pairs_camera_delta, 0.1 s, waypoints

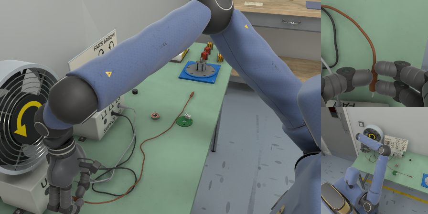R -217 244 724, 2 83 56, -30 54 -79, 2, tips 0 -14 159, 15 9 161, -15 12 160. Base. Camera 1517, -1 -82 -57

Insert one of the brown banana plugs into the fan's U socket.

position x=-9 y=+6 z=+6 rotation rx=+0.0 ry=+0.1 rz=+0.7 grip=-2 thumb thumb_x=+0 thumb_y=+20 thumb_z=-14 index index_x=+0 index_y=-17 index_z=-10 middle middle_x=+0 middle_y=-16 middle_z=-9 | base forward=+0 left=+0 turn_left=+0.0
